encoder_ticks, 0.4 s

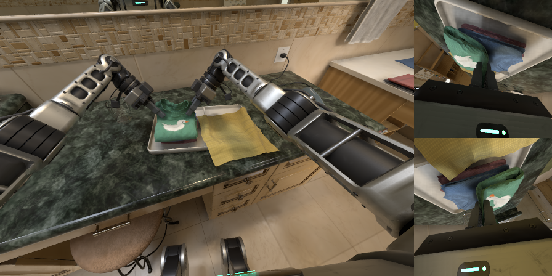R joints 72 0 -45 31 -95 92 112, 567 15 93, -21 63 -75, -98 -10 19, 8. L joints 70 19 -49 43 -86 96 109, 566 115 93, -19 -64 -75, 98 -8 -19, 7. Torso joints 316. Base. Head -6 48. Camera 118 -8 433, 67 -7 -74, -10 -99 0
2871,2052,1532,2406,963,3091,3323,8,2842,2264,1486,2535,1072,3145,3289,7,316,0,0,2048,1980,2593

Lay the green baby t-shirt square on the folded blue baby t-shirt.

2872,2040,1526,2369,957,3070,3287,7,2838,2254,1482,2507,1065,3126,3256,6,316,0,0,2048,1980,2593
